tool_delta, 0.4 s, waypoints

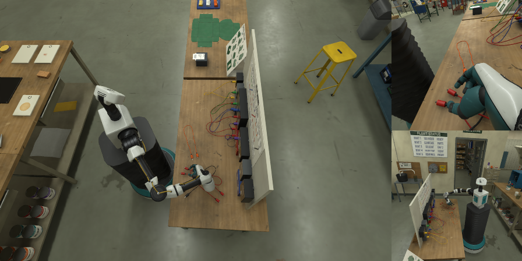R -112 1467 446, -70 71 11, 17 0 99, 19, tips 15 24 124, 15 71 125, 7 44 74, -10 40 66, -22 39 60. Base. Camera 1562, -4 88 47, 100 5 0

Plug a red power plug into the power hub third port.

R499499575506501497501t500500501i500500500m500500501r500500499l501499500 B500500500
